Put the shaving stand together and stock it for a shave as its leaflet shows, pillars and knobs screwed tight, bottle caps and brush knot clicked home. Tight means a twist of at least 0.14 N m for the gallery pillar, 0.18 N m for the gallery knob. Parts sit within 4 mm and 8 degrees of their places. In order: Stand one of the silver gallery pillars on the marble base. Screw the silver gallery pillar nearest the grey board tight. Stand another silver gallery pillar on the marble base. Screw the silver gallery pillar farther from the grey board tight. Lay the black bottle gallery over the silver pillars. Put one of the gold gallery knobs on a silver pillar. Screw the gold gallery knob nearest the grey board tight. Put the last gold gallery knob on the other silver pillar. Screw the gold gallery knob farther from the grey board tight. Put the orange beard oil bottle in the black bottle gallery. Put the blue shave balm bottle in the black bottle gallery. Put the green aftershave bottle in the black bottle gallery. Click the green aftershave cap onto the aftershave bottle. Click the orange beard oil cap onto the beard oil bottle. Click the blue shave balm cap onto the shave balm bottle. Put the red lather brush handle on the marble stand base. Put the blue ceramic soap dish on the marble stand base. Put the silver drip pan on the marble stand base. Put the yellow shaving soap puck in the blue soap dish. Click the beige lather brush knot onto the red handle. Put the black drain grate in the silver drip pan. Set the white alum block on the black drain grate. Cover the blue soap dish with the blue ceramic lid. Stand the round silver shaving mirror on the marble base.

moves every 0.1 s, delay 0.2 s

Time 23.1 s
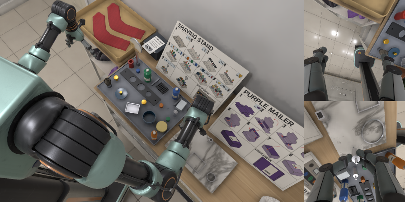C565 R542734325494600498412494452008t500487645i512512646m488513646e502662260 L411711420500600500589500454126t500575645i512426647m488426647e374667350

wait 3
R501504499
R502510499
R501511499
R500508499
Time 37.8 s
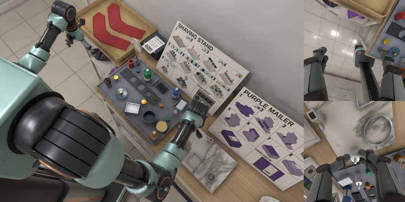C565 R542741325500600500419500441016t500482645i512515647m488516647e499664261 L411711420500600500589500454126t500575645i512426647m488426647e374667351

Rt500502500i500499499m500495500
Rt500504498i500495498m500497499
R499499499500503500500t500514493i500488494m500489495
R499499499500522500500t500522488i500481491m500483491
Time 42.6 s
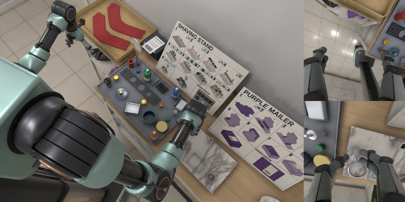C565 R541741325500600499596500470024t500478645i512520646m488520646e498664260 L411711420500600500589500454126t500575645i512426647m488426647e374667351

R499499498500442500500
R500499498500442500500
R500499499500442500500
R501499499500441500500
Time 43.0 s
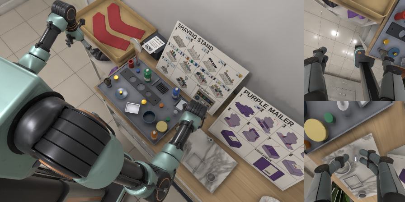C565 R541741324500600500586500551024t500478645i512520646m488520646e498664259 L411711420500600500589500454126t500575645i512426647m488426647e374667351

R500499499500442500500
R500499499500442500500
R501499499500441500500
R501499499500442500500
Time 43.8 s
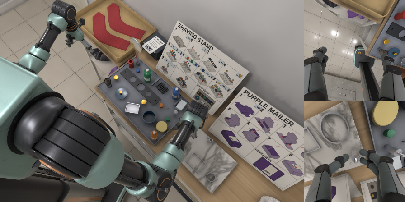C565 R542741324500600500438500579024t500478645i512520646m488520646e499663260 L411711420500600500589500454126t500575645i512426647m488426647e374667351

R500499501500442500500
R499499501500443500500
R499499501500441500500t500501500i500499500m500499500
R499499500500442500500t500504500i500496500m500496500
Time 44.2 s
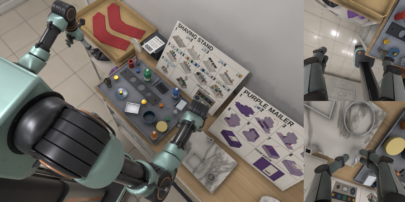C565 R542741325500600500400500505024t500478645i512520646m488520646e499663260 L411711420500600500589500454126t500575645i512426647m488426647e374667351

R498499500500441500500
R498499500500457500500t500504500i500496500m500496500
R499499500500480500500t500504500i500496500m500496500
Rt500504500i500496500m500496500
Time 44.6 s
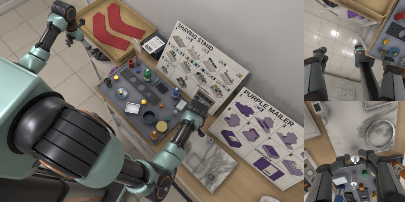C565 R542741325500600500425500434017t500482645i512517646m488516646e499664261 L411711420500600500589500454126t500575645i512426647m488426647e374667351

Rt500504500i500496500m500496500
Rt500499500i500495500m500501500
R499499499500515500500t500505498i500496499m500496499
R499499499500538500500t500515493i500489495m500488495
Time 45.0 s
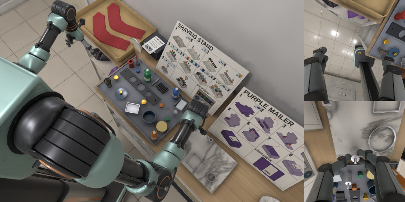C565 R542741325500600500428500431013t500484646i512514647m488515647e499664261 L411711420500600500589500454126t500575645i512426647m488426647e374667351

R499499499500553500500t500519491i500488494m500485494
R499499498500558499500
R499498498500558499500t500521490i500486494m500484493
R499498498500559500500t500523489i500484493m500482492
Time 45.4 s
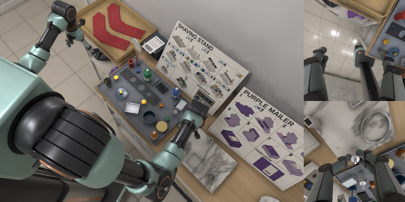C565 R542742325500600500401500489009t500486645i512512646m488513646e499664261 L411711420500600500589500454126t500575645i512426647m488426647e374667351

R499498498500557500500t500524487i500483492m500481491
R498498498500558500500t500523488
R498498498500559499500
R498498499500559499500
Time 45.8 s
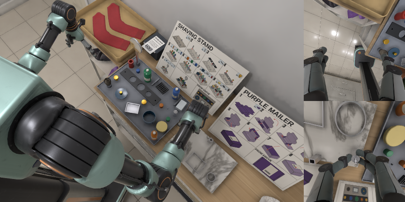C565 R542742324500600500426500568008t500487644i512512646m488513646e499663260 L411711420500600500589500454126t500575645i512426647m488426647e374667351

R498498499500559500500
R498498499500559500500
R498498499500559500500
R498498499500558500500
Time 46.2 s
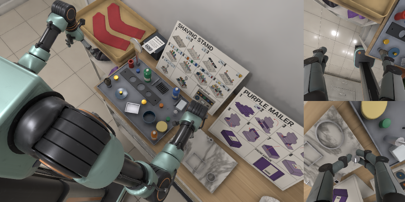C565 R541742324500600500503500600008t500487644i512512646m488513646e499664260 L411711420500600500589500454126t500575645i512426647m488426647e374667351

R498498499500557500500
R498498500499559500500
R498498500499558500500
R499498500500558500500
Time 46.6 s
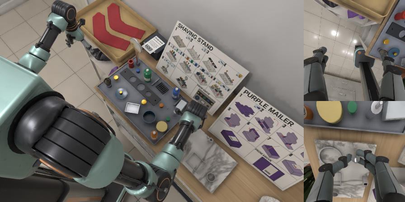C565 R541742324500600500577500564008t500487644i512512646m488513646e498664260 L411711420500600500589500454126t500575645i512426647m488426647e374667351

R499498500500557499500
R499498500500558499500
R499498500500559500500
R499498499500558500500
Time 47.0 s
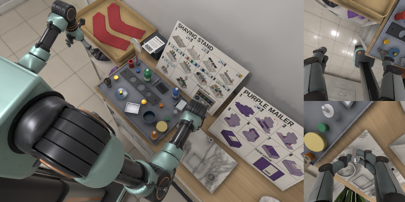C565 R541742325500600500599500485008t500487644i512512646m488513646e498664260 L411711420500600500589500454126t500575645i512426647m488426647e374667351

R499498499500559500500
R499498499500558500500
R500498499500558500500
R500498499500559500500
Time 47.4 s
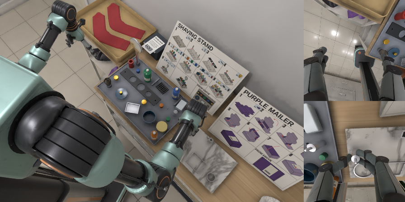C565 R541742325500600500554500416008t500487644i512512646m488513646e498664261 L411711420500600500589500454126t500575645i512426647m488426647e374667350

R500498499500559500500
R499498499500549500500t500514493i500489495m500488495
R499497499500528500500t500502499i500498499m500498499
R498497499500509500500t500499500i500501500m500501500
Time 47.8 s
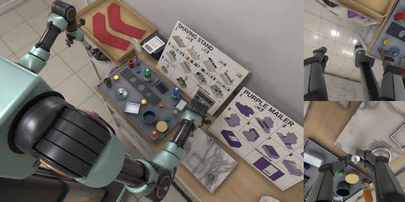C565 R542742325500600500477500403009t500487644i512512646m488513646e499664261 L411711420500600500589500454126t500575645i512426647m488426647e374667350

Rt500498500i500503500m500503500
Rt500497500i500504500m500503500
Rt500496500i500506500m500505500
Rt500495500i500506500
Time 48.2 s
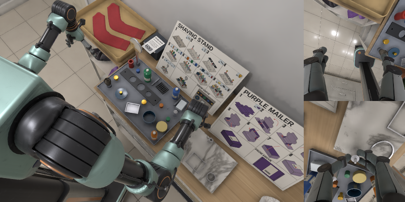C565 R542741325500600500469500405015t500483645i512515646m488516646e499664261 L411711420500600500589500454126t500575645i512426647m488426647e374667351

Rt500497500
R499499499500485500500
R499499499500462500500
R498499499500446500500
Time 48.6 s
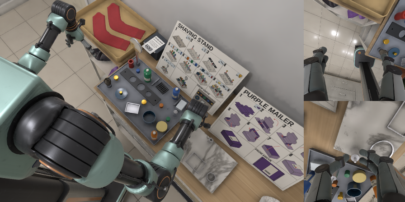C565 R541741325500600500477500403024t500479645i512520646m488520646e499664261 L411711420500600500589500454126t500575645i512426647m488426647e374667351

R498499499500442500500
R498500499500441500500
R498500499500441500500
R498499499500440500500
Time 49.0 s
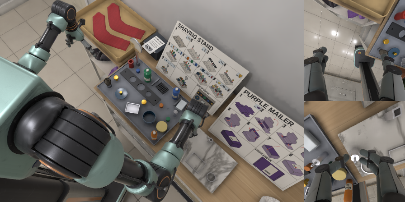C565 R541741325500600499555499417024t500479645i512521646m488520646e498664261 L411711420500600500589500454126t500575645i512426647m488426647e374667351

R498499499501439500500
R498499498501441501500
R499499498500440500500
R500499498500441500500
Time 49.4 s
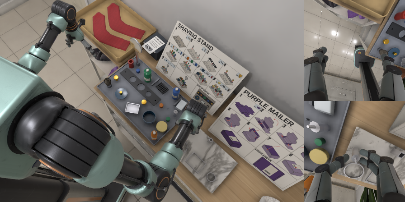C565 R541742325500600500599500490024t500479645i512521646m488520646e498664260 L411711420500600500589500454126t500575645i512426647m488426647e374667351

R500499498500440500500
R500498498500440500500
R500498499500441500500
R500499499500441500500
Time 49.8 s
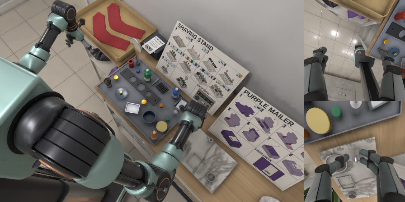C565 R541742324500600500572500569024t500479645i512521646m488520646e498664260 L411711420500600500589500454126t500575645i512426647m488426647e374667351

R501499499500440500500
R501499499500441500500t500504500i500496500m500496500
R501499500500440500500
R500499500500456500500t500504500m500496500
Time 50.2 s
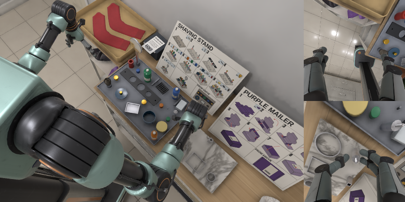C565 R541742324500600500494500600023t500480645i512520646m488519646e499664260 L411711420500600500589500454126t500575645i512426647m488426647e374667351

R499499500500478500500t500504500i500496500m500495500
R499499499t500504500i500496500
Rt500504500i500496500m500501500
Rt500499500i500496500m500501500
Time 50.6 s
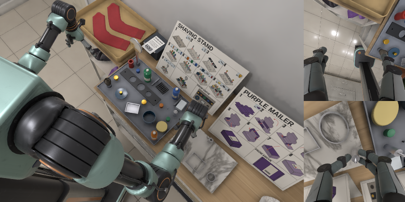C565 R542742324500600500455500589014t500484645i512515646m488515647e499664260 L411711420500600500589500454126t500575645i512426647m488426647e374667351

Rt500505498i500497499m500494498
R499499499500505500500t500513494i500491496m500487495
R499499499500524500500t500518491i500487494m500483493
R498499499500543500500t500517492m500485494
R498498499500552500500
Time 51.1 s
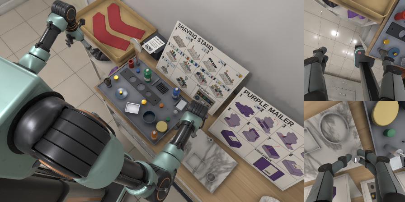C565 R542742324500600500462500592010t500487645i512513646m488514646e499664260 L411711420500600500589500454126t500575645i512426647m488426647e374667351

R498498499500554500500
R498498500500553500500t500518491i500486494m500483493
R498498500500555499500t500520490i500484493m500481492
R498498500500554499500t500523488i500482492m500479491
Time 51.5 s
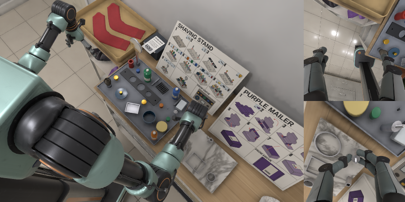C565 R541742324499600500534500594009t500487644i512513646m488514646e498664260 L411711420500600500589500454126t500575645i512426647m488426647e374667351

R499498500500554500500i500483492
R499498500500553500500
R499498500500555500500
R499498500500554500500
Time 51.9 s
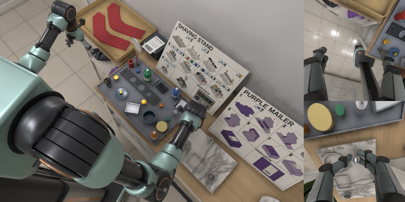C565 R541742325500600500591500542008t500487644i512513646m488514646e498664260 L411711420500600500589500454126t500575645i512426647m488426647e374667351

R500498500500554500500
R500498499500553500500
R500498499500553500500
R500498499500553500500
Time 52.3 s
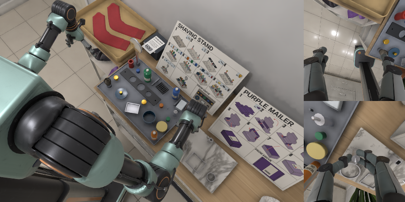C565 R541742325500600500594500465008t500487644i512512645m488513646e498664261 L411711420500600500589500454126t500575645i512426647m488426647e374667351

R500498499499550500500
R498498498499532500500i500487494m500478490
R497498497500512500500
Ri500491495m500476489
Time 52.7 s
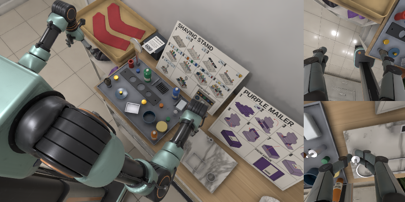C565 R542742326500600499549500413007t500488644i512508644m488515647e498664261 L411711420500600500589500454126t500575645i512426647m488426647e374667350

hold
Rt500516492i500494497m500483493
Rt500505498i500498499m500495498
Rt500499500i500501500m500501500
Rt500498500i500502500m500502500
Rt500497500i500504500m500503500
Rt500496500i500506500m500504500
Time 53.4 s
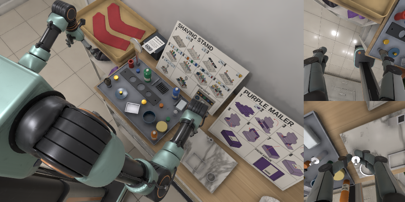C565 R542742326500600500545500411010t500486645i512508645m488517647e499664261 L411711420500600500589500454126t500575645i512426647m488426647e374667350

Rt500494500i500511501
Rt500495500i500512501
Rt500497501i500510502m500500499
Ri500503501
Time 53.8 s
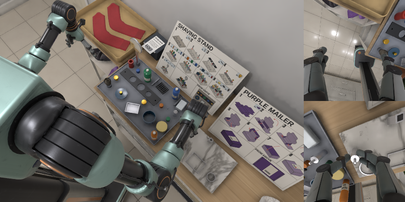C565 R541742325500600500545500411021t500480645i512516645m488521647e498664261 L411711420500600500589500454126t500575645i512426647m488426647e374667350

R499497500500499500500t500498501i500502501m500502500
R499486500500494500500t500498500
R499474500500486500500
R498464502500474500500
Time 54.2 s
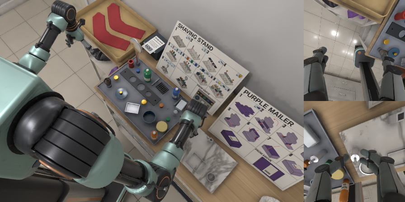C565 R541741325499600500546500411027t500478646i512522647m488521646e499664260 L411711420500600500589500454126t500575645i512426647m488426647e374667351

R496461505500464500500
R494462508500457500500
R492468513500454500500
R489478519500454500500
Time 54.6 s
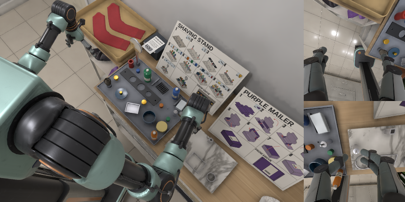C565 R540726327500600500578500438029t500476646i512523647m488522647e502661257 L411711420500600500589500454126t500575645i512426647m488426647e374667351

R485489523500454501500
R484501525500454500500
R484511525500453500500
R484520524500455500500
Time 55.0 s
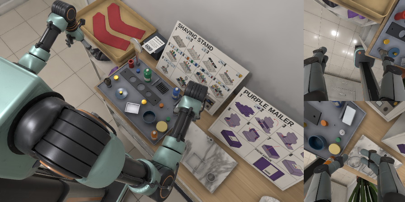C565 R535719335500600500600500501029t500476646i512523647m488523647e498665266 L411711420500600500589500454126t500575645i512426647m488426647e374667351

R486525522500458500500
R489525516500468500500
R492521510500478500500
R496513504500489500500
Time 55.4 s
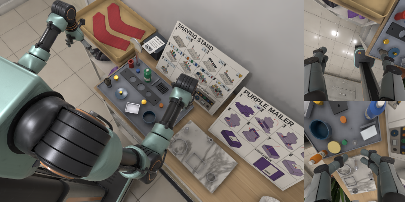C565 R530728345500600499581501559029t500476646i512523647m488523647e490668277 L411711420500600500589500454126t500575645i512426647m488426647e374667351

hold
hold
hold
hold
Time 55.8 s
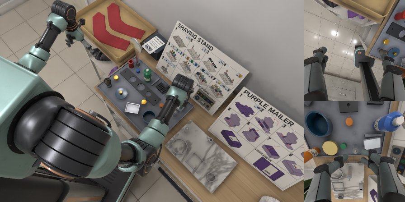C565 R528733347500600499572501570029t500476646i512523647m488523647e489668279 L411711420500600500589500454126t500575645i512426647m488426647e374667350

hold
R500499499
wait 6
R500506500501500499500
R500513500
R499516500
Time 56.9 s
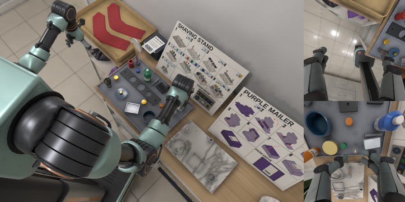C565 R529733347500600499572501570029t500476646i512523647m488523647e488668279 L411711420500600500589500454126t500575645i512426647m488426647e374667351

R499516500
R500516500
R500515499
R499510499
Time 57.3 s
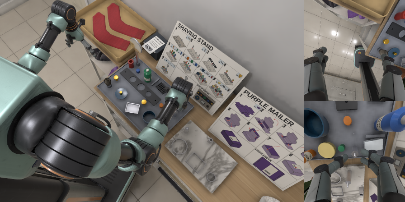C565 R529740347500600500572500570029t500476646i512523647m488523647e488668280 L411711420500600500589500454126t500575645i512426647m488426647e374667351

R499505499
hold
hold
hold
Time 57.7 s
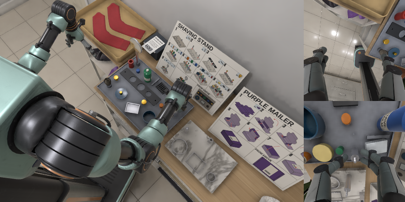C565 R529744347500600500572500570029t500476646i512523647m488523647e488668281 L411711420500600500589500454126t500575645i512426647m488426647e374667351

Rt500505500i500494500m500495500
hold
Rt500505500i500494500m500495500
Rt500505500i500494500m500495500
Rt500505500i500494500m500495500
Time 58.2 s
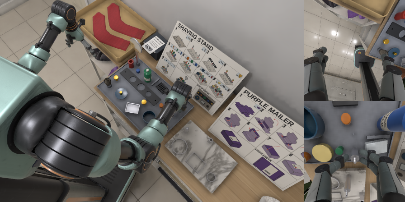C565 R529744347500600500572500570021t500480646i512518647m488519647e488668281 L411711420500600500589500454126t500575645i512426647m488426647e374667351

Rt500505500i500494500m500495500
Rt500501500i500498500m500494500
Ri500499499m500494500
Rt500507497i500494497m500496498
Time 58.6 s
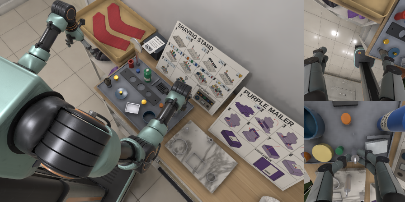C565 R529744347500600500572500570013t500484646i512514648m488514647e488668281 L411711420500600500589500454126t500575645i512426647m488426647e374667351

Rt500517493i500487495m500490495
Rt500521490i500484493m500487493
hold
R499492499
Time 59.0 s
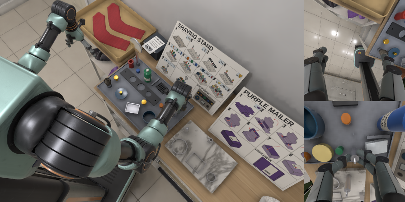C565 R529744347500600500572500570010t500485645i512513647m488512647e488668281 L411711420500600500589500454126t500575645i512426647m488426647e374667351

R499480499501499500500t500518492
R502467495501496500500
R508458489500491500500
R515456480500487499500t500519491i500483493m500486494
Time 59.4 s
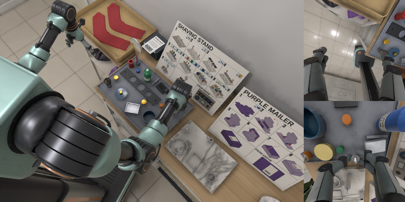C565 R529739347500600501571499570009t500486645i512513647m488512646e488668278 L411711420500600500589500454126t500575645i512426647m488426647e374667351

R523463471500483499500t500522489i500481492m500484493
R529472463501480500500t500524488i500479491m500482492
R533481459501478500500t500525487i500479490m500481491
R534489457501476500500t500522488i500481491m500483492
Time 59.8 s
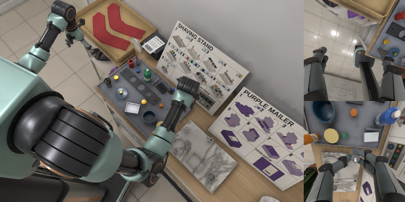C565 R536723338502600501555498584009t500486645i512512647m488512646e500664264 L411711420500600500589500454126t500575645i512426647m488426647e374667351

R534495457501475500500t500521490i500481492m500484493
R534499457501475500500t500517492i500484494m500487495
R534502457501475500500m500487494
R534504457501475499500
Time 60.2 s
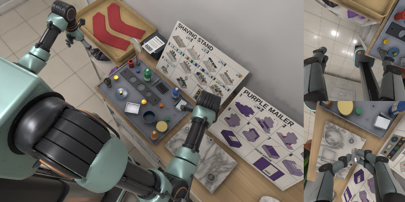C565 R551719320501600503523497597008t500487645i512513647m488512646e515650247 L411711420500600500589500454126t500575645i512426647m488426647e374667351

R533507458501476499500i500484493
R533510457501476500500
R533512457501477500500
R534514457501479499500
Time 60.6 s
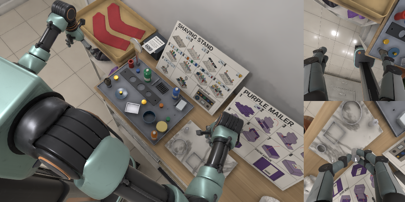C565 R566722302500600505487495599009t500486645i512513647m488512646e522637238 L411711420500600500589500454126t500575645i512426647m488426647e374667351

R534516458500481499500t500519491i500483492m500486493
R529517463500485500500t500517492i500484493m500487494
R521518472500490500500t500520490i500482492m500485493
R511513484500494499500t500522489i500480491m500483492
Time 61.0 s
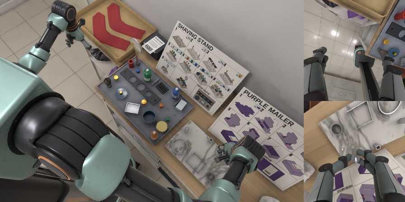C565 R581729285498600506459494591009t500486645i512513647m488512646e524636240 L411711420500600500589500454126t500575645i512426647m488426647e374667351

R503505493t500524487i500478490m500481491
Rt500522489i500480491m500483492
Rt500517492i500484493m500487494
hold
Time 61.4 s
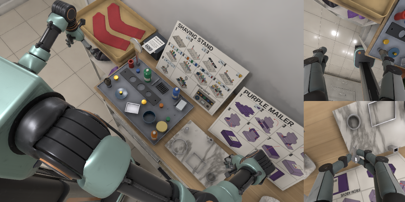C565 R585734279497600506452493588008t500487645i512512647m488512646e524638242 L411711420500600500589500454126t500575645i512426647m488426647e374667351

R499499500
hold
hold
hold
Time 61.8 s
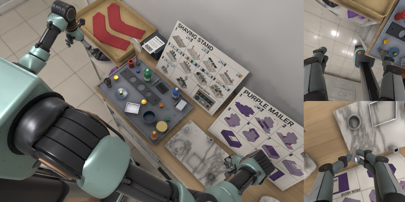C565 R585734279498600506452494588009t500486645i512513647m488512646e524638243 L411711420500600500589500454126t500575645i512426647m488426647e374667351

hold
hold
hold
R498498500
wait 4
